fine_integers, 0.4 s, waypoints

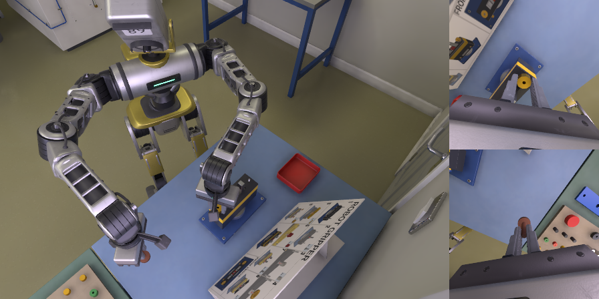R 588 -244 193, 0 0 -100, 90 -44 0, 11. L 541 -4 138, 0 0 -100, -70 -71 0, 27. Base. Camera 887 -154 965, -52 26 -81, 44 90 0
58828,-24447,19337,26661,16538,5,1096,54072,-434,13814,29074,-11895,23,2684,0,0,0

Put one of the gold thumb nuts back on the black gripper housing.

58824,-24446,19379,26716,16580,46,609,54093,-467,13770,20147,-24094,23,1386,-66,2,0
